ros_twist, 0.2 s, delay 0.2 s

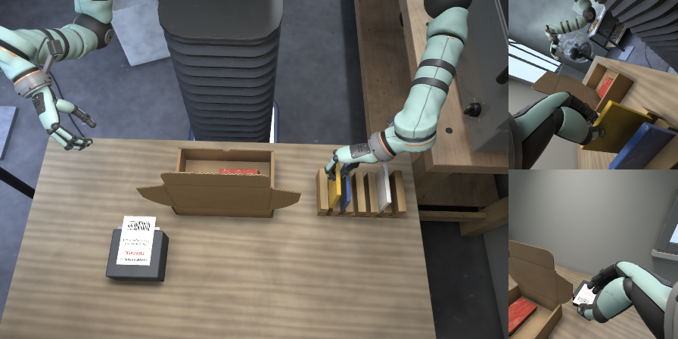R 462 -235 283, 6 65 -76, 100 1 9, 28, tips 13 19 104, 17 59 105, 3 60 105. L 481 295 154, 27 -13 -96, -1 99 -14, 4, tips 13 -32 104, 18 -47 105, 4 -49 105. Camera 822 108 977, -39 -1 -92, -4 100 1

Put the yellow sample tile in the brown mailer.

right_twist: {linear: {x: 0.000, y: 0.000, z: 0.000}, angular: {x: 0.00, y: 0.00, z: 0.00}}
right_gripper: {position: 0.028}
right_thumb: {thumb_x: 0.000, thumb_y: 0.000, thumb_z: 0.000}
right_index: {index_x: 0.000, index_y: 0.000, index_z: 0.000}
right_middle: {middle_x: 0.000, middle_y: 0.000, middle_z: 0.000}
left_twist: {linear: {x: -0.007, y: -0.157, z: 0.054}, angular: {x: 0.64, y: -0.01, z: 0.00}}
left_gripper: {position: 0.000}
left_thumb: {thumb_x: 0.000, thumb_y: 0.000, thumb_z: 0.000}
left_index: {index_x: 0.000, index_y: 0.000, index_z: 0.000}
left_middle: {middle_x: 0.000, middle_y: 0.000, middle_z: 0.000}
